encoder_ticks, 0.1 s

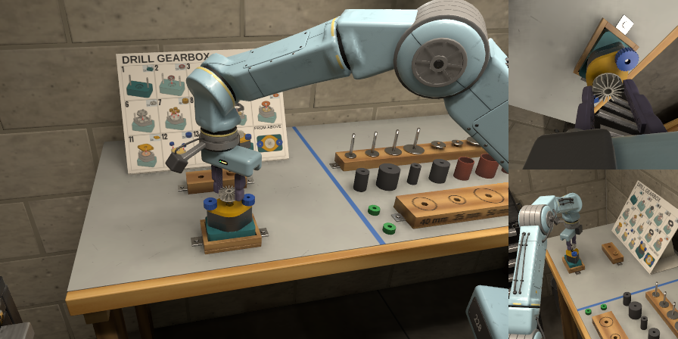R joints 4 44 -11 70 -14 79 75, 671 -107 114, 0 0 -100, -92 38 0, 37. Torso joints 472. Base. Camera 505 486 506, 15 -85 -50, -98 -18 1
2097,2551,1925,2842,1890,2946,2899,37,472,0,0,2048

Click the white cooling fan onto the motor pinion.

2097,2549,1924,2841,1890,2947,2898,0,471,0,0,2048
